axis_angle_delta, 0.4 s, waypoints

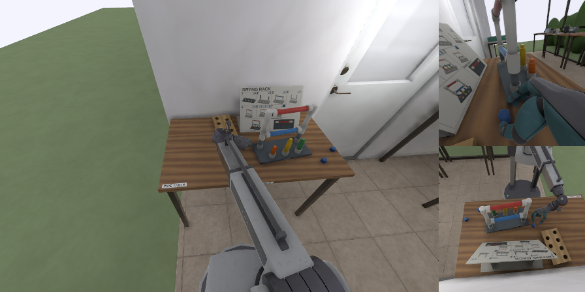R 749 111 51, 66 -16 -74, -25 -97 -1, 41, tips 15 20 122, 24 76 123, 7 76 123, -9 31 78, -19 32 71. Base. Camera 32 181 776, 67 8 -74, 12 -99 0

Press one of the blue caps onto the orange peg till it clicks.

position: 1.8 -1.2 -2.8; rotation: -0.02 0.05 -1.00 3.8; gripper: 3.0; thumb: 0.0 0.5 0.0; index: 0.0 -0.6 0.0; middle: 0.0 -0.5 0.0; ring: 0.0 0.0 0.0; little: 0.0 0.0 0.0
base: 0.0 0.0 0.0
